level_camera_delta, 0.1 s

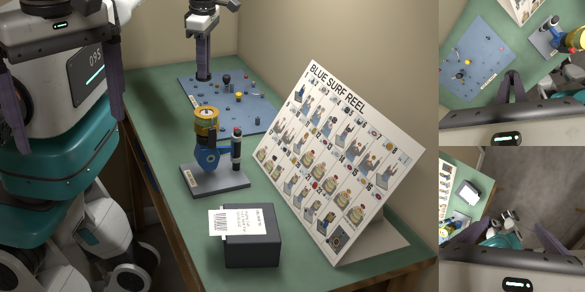R -199 352 560, 0 100 0, -78 0 -63, 128. L -36 558 1165, 0 100 1, -29 1 -96, 12. Base. Camera 757, 1 56 83, 100 -1 0

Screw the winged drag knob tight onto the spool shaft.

R500500500500500500500 L503484451499512500488 B500500500
